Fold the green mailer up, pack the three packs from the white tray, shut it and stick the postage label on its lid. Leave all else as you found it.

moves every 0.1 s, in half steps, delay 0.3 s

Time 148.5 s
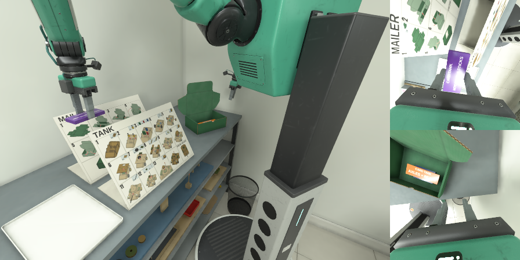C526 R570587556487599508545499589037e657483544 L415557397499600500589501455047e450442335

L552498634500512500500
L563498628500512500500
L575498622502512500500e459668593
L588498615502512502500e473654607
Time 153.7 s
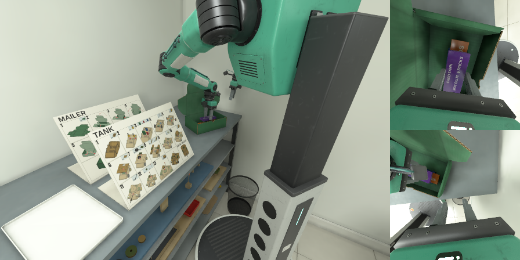C526 R571587556487599508545499589037e657483544 L531619539500600500554500416047e477524474

L500504498
L500500498500500500516
L499498496
hold
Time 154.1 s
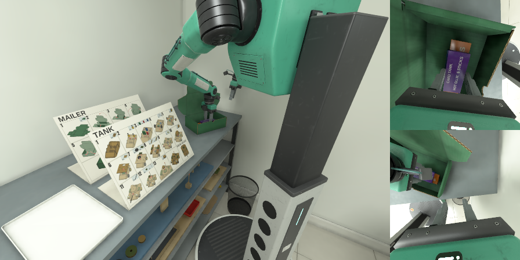C526 R571587556487599508545499589037e657483544 L531623539500600500555500416047e480526473

hold
hold
hold
hold
hold
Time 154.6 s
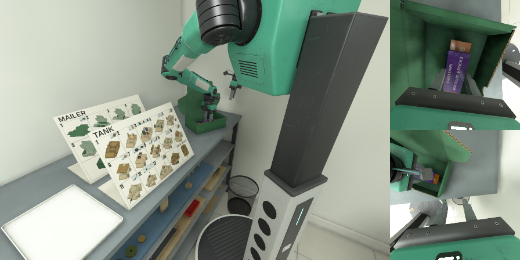C526 R571587556487599508545499589037e657483544 L531624539500600500555500416048e480527473

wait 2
L498478498
L498452498
L495418495
L490396485502496500500e454442503
L473394468502490498500
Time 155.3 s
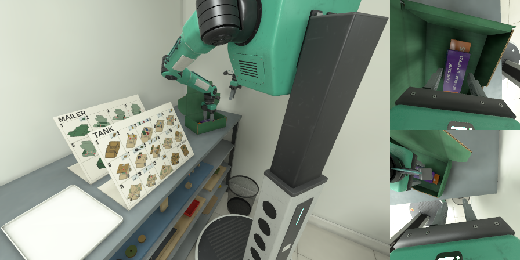C526 R571587556487599508545499589037e657483544 L531622539500600500555500416063e479526473

L454404448501484496497
L441412440503474495500
R497494496 L437416441503464495497
R490480503502502498500 L437418455506450499500e430454448
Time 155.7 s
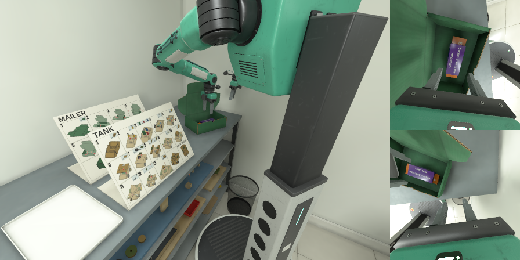C526 R571587556487599508545499589037e657483544 L528602536500600501557501418063e468514472

R481460511502506498500 L440416474508438503497
R469432523503508495500 L440416491509434505500
R458412532503504495500e462458506 L441422500508442503497
R451412538502482498500e460456504 L437434513508480499500
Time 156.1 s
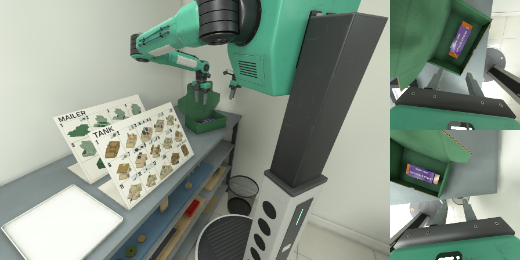C526 R570585556487599508546498589037e656482544 L515583524502600506578502437057e449504460

R451428538500458500500e468474503 L433448526507524495497
R462454532500442502500 L440464533505552491500
R474476528499436504500 L450476534505564491497
R479488525497432507500 L458484530503564492500e492492489
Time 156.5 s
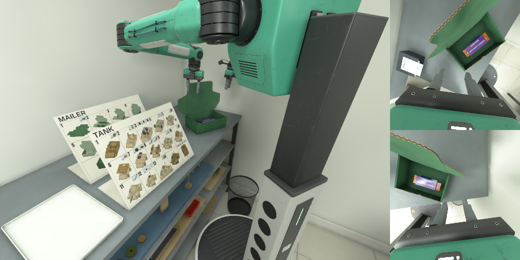C526 R561568563489599510544496590037e650473545 L502566525497599513595507468051e440496451

R479488525497430507500 L464486528503558492497
R481486523499434506500 L473488520503544493500
R483488519499442504500 L481492511503528495497
R488488512499456504500e476510503 L492494503502514500500
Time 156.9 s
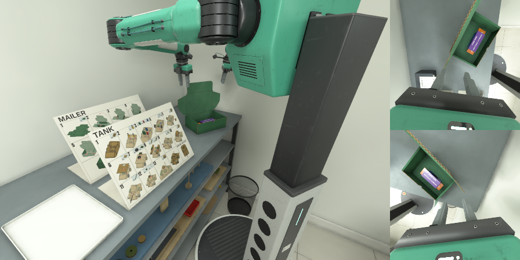C526 R554561570484599502498498600037e648475545 L490560532510599514573502431045e436493446

R493492507498470502500e478508503
R496494503500486502500
hold
hold
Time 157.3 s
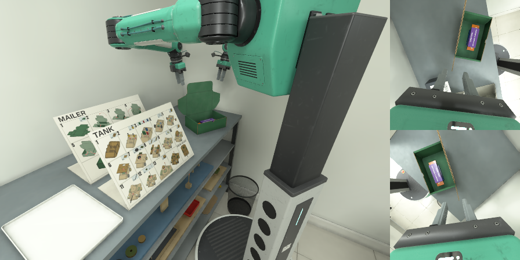C526 R550559575481598492456499590037e644478546 L485559536517598512554501416039e436493445

hold
hold
hold
hold
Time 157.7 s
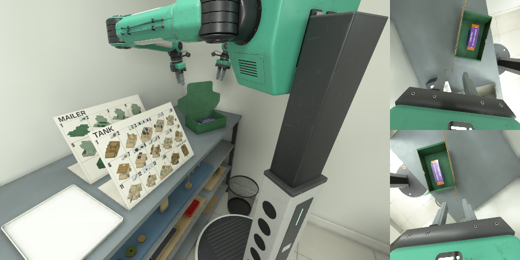C526 R549559575481598491450498587037e644479546 L485559536516598512554502416039e436493445

R499498496 L504498497
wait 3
R506498499 L504498499
R514498502 L511498506500502500500 B499501503
R525498506500502500500 L520498513500504500500 B498503508
R534496509500506500500 L527498520500504500500 B498504512
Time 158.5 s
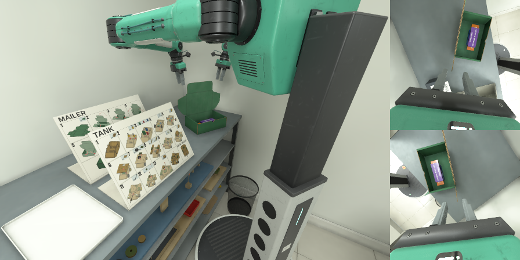C526 R549559575481598491450498587037e644479546 L486559536516598512554502416039e436493446

R540496510500506500500 L532498526500506500500 B497505515
R547498515500506498500e526500496 L539498531500506500500 B496506517
R555500518500508498500e530498496 L543498534502506500500 B496507519
R557496518502508500500e539496492 L546498536502508500500 B496507520
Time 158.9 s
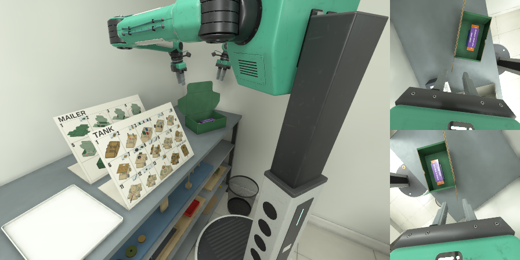C526 R550559575481598491450498587037e644479546 L486559536516598512554501416039e437493445

R559498518502508500500 L548498535500508500500 B496507521
R557496520500508500500 L548496535500508500500e542504550 B496507520
R553496518500506500500 L543496534502508500500e539496547 B496506519
R547500515500506500500 L539500529500506500500 B497506517
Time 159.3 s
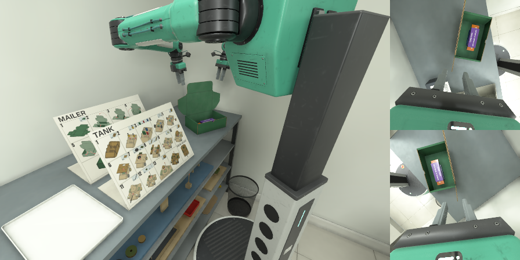C526 R549559575481598491450498587037e643478545 L486559536516598512554502416039e440495444

R540500510500506500500 L532498524500504500500 B497505515
R529498508500504500500 L525498519502504500500 B498504511
R519498505 L516500512 B498502508
R510498503500502500500 L507498505500502500500
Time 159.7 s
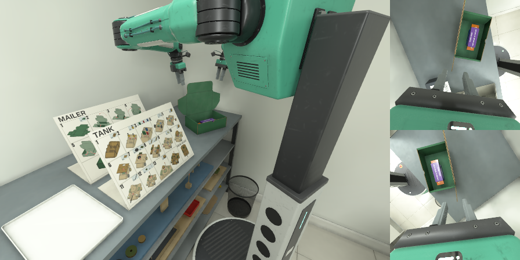C526 R549559575481598491450498586037e642478544 L486559535516598512555501416039e443495442

hold
hold
hold
hold
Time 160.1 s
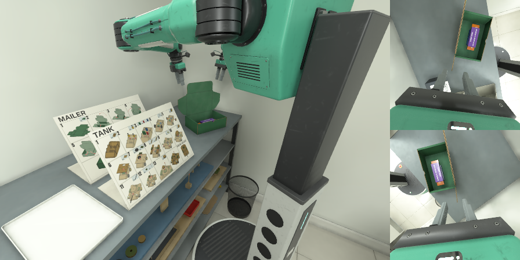C526 R548559575481598491450498586037e642479544 L485559535517598512555501416039e445495441

hold
R499500496 L499500496
R501510496e492516501 L501510496e505516505
R502528498e492534501 L501528496e505534505
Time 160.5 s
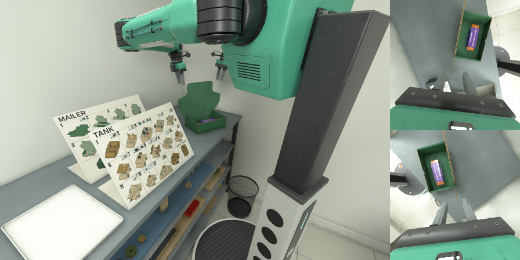C526 R549559575481598491450498586037e642479544 L486559536517598512555501416039e445495441

R500542498e492546501 L500542498e505546505
R498546498e490550501 L498546498e505550505
R497544496e492548501 L499546496e505550503
R499534496e494542501 L499536496e505542503
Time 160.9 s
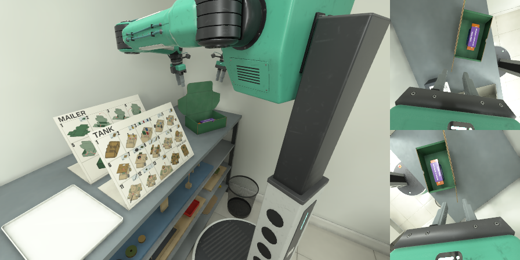C526 R549562575481598491450498586037e642482544 L486562535516598512555501416039e445499441

R501518496e494530501 L499520496e503528504
R501504496
hold
hold
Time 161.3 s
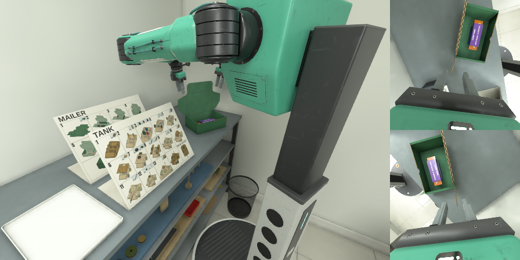C526 R549572575481598491450498586037e642492544 L485572536517598512555501416039e445508441

hold
hold
Le505494505
Le505476509
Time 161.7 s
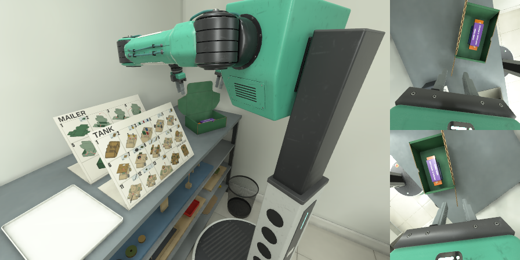C526 R549573575481598491450498586037e642493544 L485573535517598512555501416039e445510441

Le506458511
Le508450513
R499498496 Le508454513
hold
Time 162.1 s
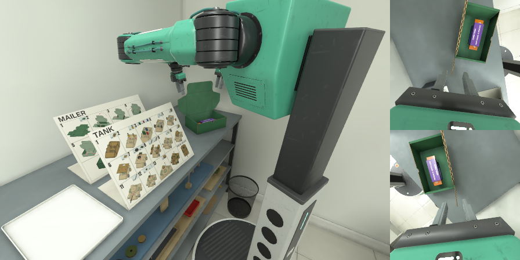C526 R549573575481598491450498586037e642493544 L485573536517598512555501416039e445507442

hold
hold
hold
hold
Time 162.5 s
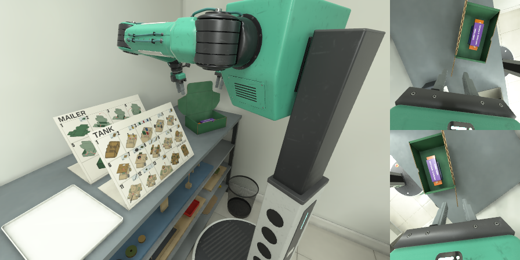C526 R549573575481598491450498586037e642493544 L486573536516598512555501416039e445498443

R497510496500506498500 L502510500
R493526495498510498500 L505526505500498498500
R489544494498508498500 L509544507
R489552492500504500497 L509552505500498500496e521528521
R491544493500502500500 L507544503
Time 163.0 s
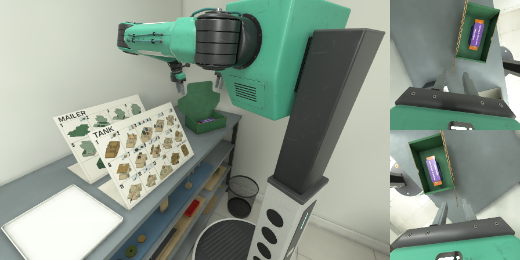C526 R549574575481598491451499587037e642493544 L486574536517598512555501416039e446498443

R495528495 L506528499500500500500
R497514492 L504514497
hold
L499498496
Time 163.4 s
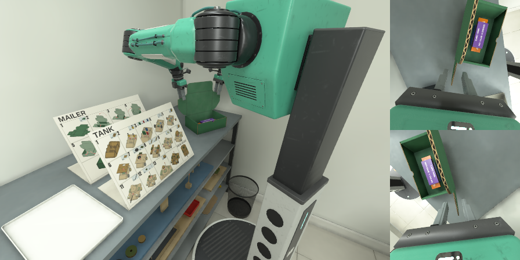C526 R546585575481598490455500589034e638498545 L487584538517598512556500417035e449503446

hold
hold
R500498498500500500466 L499498496500500500465
hold
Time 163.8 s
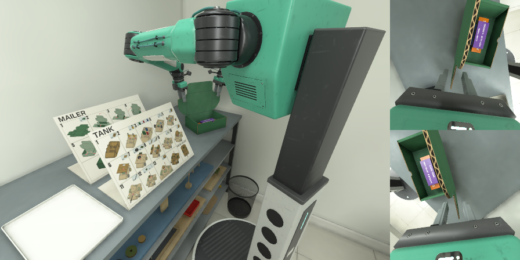C526 R546587574481598491455500589034e637499545 L488586538517598512556500417035e450505447

hold
hold
hold
hold
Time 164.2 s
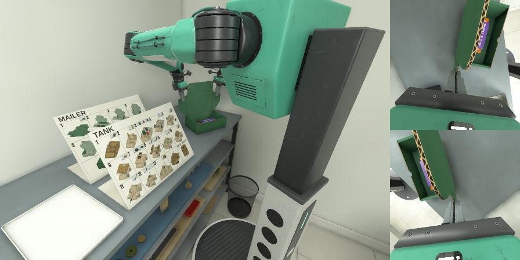C526 R546587574481598490455500589002e637499545 L488587538517598512556500417002e450505447

hold
hold
L497496496
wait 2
R503496493502514500500 L501498494500486500500
R504496489502530500500 L504498489500468500500
R504496483500550500500 L508496485500448500500
R503496479500566500500e506486501 L514496484500430500500e498480500
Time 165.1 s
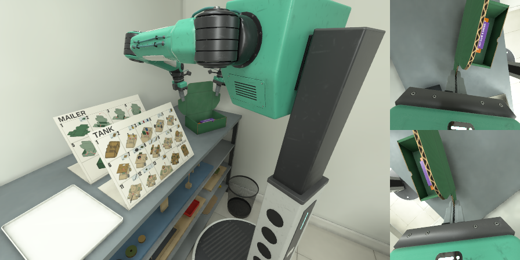C526 R546587574481598491456500590002e637499545 L488586538517598512557500418002e449505447

R501496478500576500500e500480500 L516496486500420500500e508472511
R499498476500580500500e492484501 L519496489500414500500e517474518
R495498477500582498500e484488502 L521498493498412500500e522480523
R491498477500582498500e474490504 L521498495498414500500e526486526
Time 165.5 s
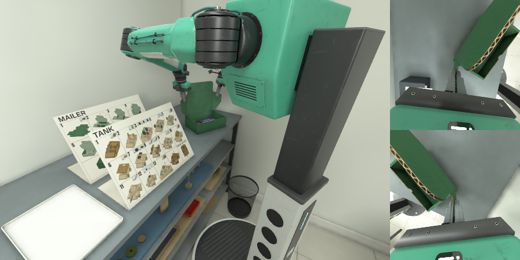C526 R547587571479598500497500600002e641497544 L490586535510598518586500450002e448502445

R487498480500582498500e466492505 L520498499500414500500e533490532
R487498480500580500500e462496506 L520498501500416500500e539496535
R487498482502572500500e464498505 L520498501502424502500e539496531
R491500483507560503500e474504504 L518500497507438503500
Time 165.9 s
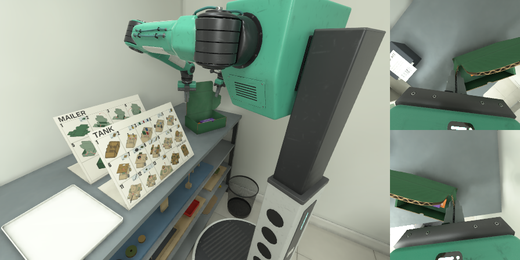C526 R545586567483598512556500583002e639493544 L495586535497598521599500513002e451496449

R504506475520534513500e502506500 L518506483522464511500
R519514463535510521500 L521514465535488521500
R528522455542500526500 L526522454543500528500
R528528455546498528500 L526528454545502532500
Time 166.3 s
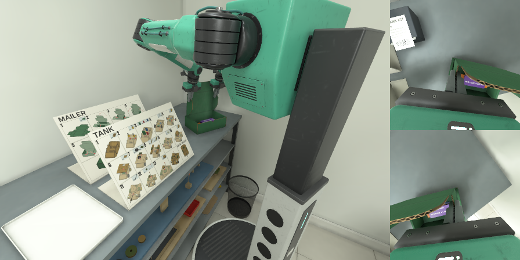C526 R543587563488597523589500546002e634492545 L499587535485597521580500561002e459494455

R525536462548498527500 L522536458547502532500e519556517
R519540467548498527500 L517540465547502532500
R516542469548498527500 L516542469547502532500e510624499
R514544474546496526500 L514542474545502530500e506648483
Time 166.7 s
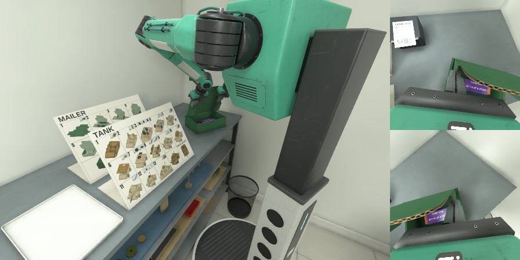C526 R549592554469579553588504546002e644500543 L505592526466579550580497560002e461492456

R511540476542496522500e504596475 L511540476541502528500e515632480
R510532482533498515500 L510530482529504522500e515598480
R506520489522498509500 L506520489518502515500e510566482
R501510494510498503500 L503508493509502507500e504534489
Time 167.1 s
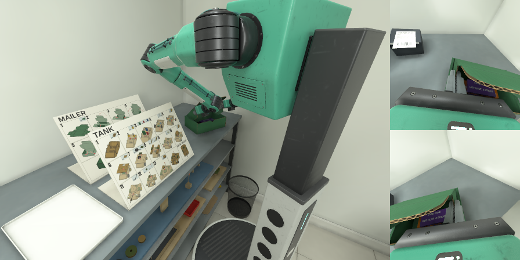C526 R553602549454548575586505550002e647519540 L508602520452548573582496557002e464516456

L503500493502502502520e497514492
L509492480e492518487
L512482460496502503500e483516480
L501468435483508511500e467482485
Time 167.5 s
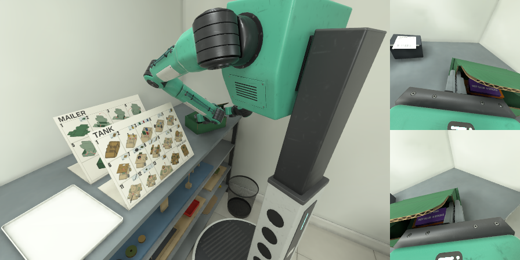C526 R554606547450534580586504551002e647530537 L509606518449534579583497555005e466531453

L479462422467518521507e444452478
L445462427452528529500e417432458
L429464444442536533512e404420441
L444460466438542529500e427398456
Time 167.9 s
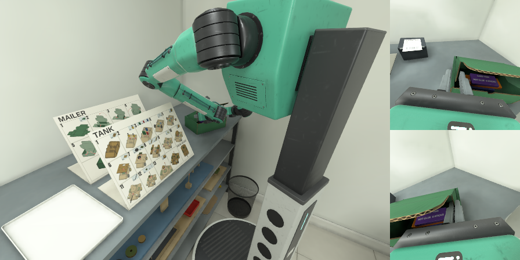C526 R554606547450535580585503552002e647530537 L510601508451539578586507550029e462532450

L472456486438546521515e461372483
Re498502500 L499454504438550515500e486358502
L514452514439552511515e512360510
L519450517439552509500
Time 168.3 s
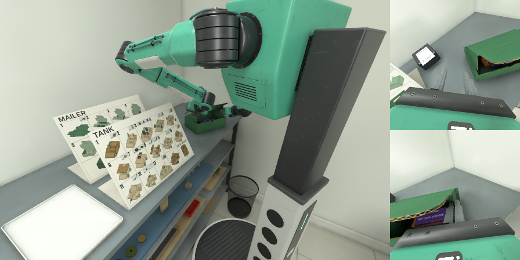C526 R554606547451535580586503552002e647530537 L499592498462562569590541513051e445514440

L523452521439552509516
R500498498 L543460532442550504500
L567472543447546500513
L591492553459536494500
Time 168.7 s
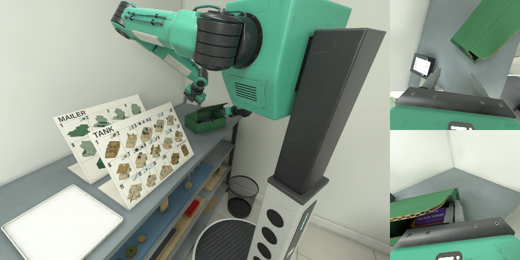C526 R554606547451535580586503552002e647530537 L501582501478587545581542458081e445483441

L605510557470524490505
L607520557476520489500
L599528552478518489504e573574558
L572552538485512492500e565572545
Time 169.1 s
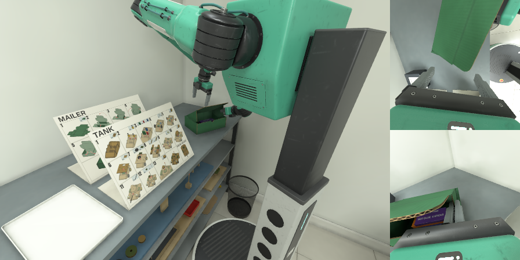C526 R554606547451535580586503552002e647530537 L518579512490598517562519424105e461472452

L543568520491508495500
L517562506
L500542498
L497520496
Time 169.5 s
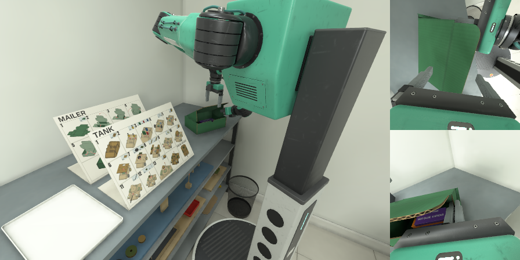C526 R554606547451535580586503552002e647530537 L537588523498600503554503416109e476487465

hold
hold
L495508497
L493516495
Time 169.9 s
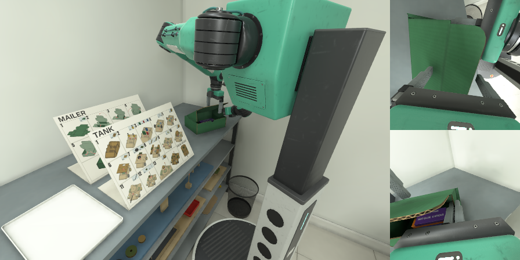C526 R554606547451535580586503552002e647530537 L538596523499600502553502415109e479496467

L493510495
R501498494500500500520
R509492480
R521486467500498498500
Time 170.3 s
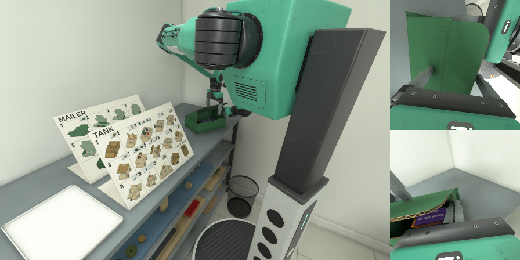C526 R554606547451535580586503552002e647530537 L537598523498600502553503415109e479497467

R550484470499490478500e555474490
R577486489495478454493e594446480
R585498526490466435500e608420476
R573510558487456423486
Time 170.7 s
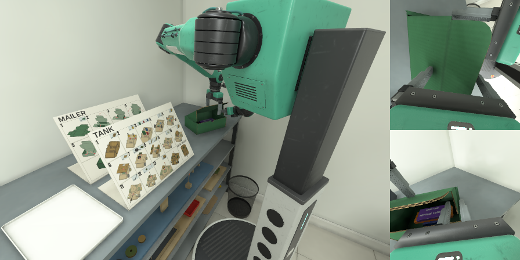C526 R558605543451537579585500553022e649530536 L537598523498600502553503415109e479497467

R534512564482454430500
R494510557475456441500
R475506550473460451495e425414543
R471502539474466463500 L497500496
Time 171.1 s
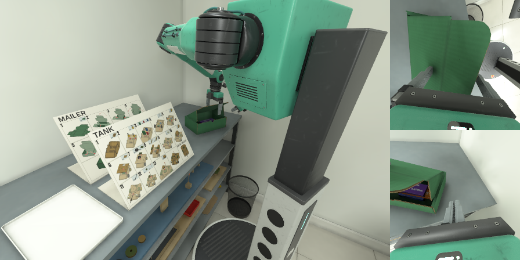C526 R575605551457566562558468575003e669514532 L537598523498600502553503415109e479497467

R470502531478472471500
R472502528480474473500e393434530
R472500528480476475500e404454520
R470502527478474477500e419480514 L501502496
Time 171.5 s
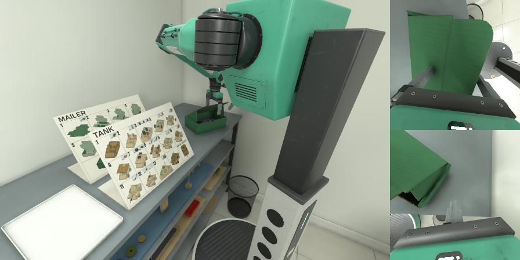C526 R569607561468588536523471593000e657496539 L537598523498600502553503415109e479497466

R464502528477472481500e443512510 L503504493
R457502526476472487500e467544509 L503506493
R459504524476472487500e473566508 L503508492
R459504522476470487500e462574506 L503508493e502508502
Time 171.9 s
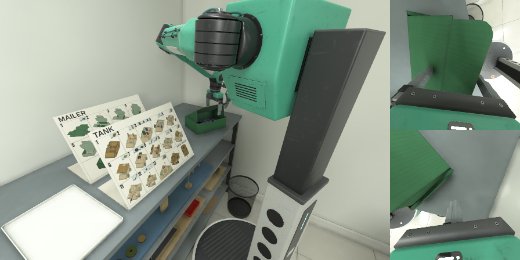C526 R562608569479596516499483599000e637486544 L537599523498600503553503415109e479497467

R451506521473470492500e444574502 L503512492e505510505
R440506519469470496500e417574500 L504516489
R434506520467468499500e394576491 L504518489e502524502
R425510509466470505500e378584479 L504520489e495536497
